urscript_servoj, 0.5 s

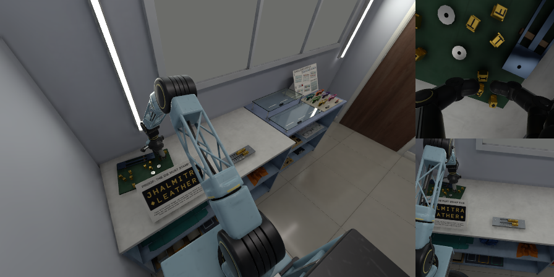R joints 2 56 10 85 -13 38 -3, 827 67 853, 3 1 -100, 96 29 3, 15, tips 0 -20 158, 30 124 157, 0 18 160, -30 124 157. Torso joints 574. Base. Camera 11 161 1730, 62 -37 -69, -52 -86 0
servoj([0.0323, 0.9804, 0.1774, 1.4871, -0.2272, 0.6615, -0.0510])
rq_move(230)
set_thumb([0.000, -0.020, 0.158])
set_index([0.030, 0.124, 0.157])
set_middle([0.000, 0.018, 0.160])
set_ring([-0.030, 0.124, 0.157])
set_torso([0.574])
set_base([0.000, 0.000, 0.0000])

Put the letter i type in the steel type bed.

servoj([0.0328, 0.9996, 0.1758, 1.4853, -0.2315, 0.6427, -0.0580])
set_index([0.030, 0.124, 0.158])
set_ring([-0.030, 0.124, 0.158])
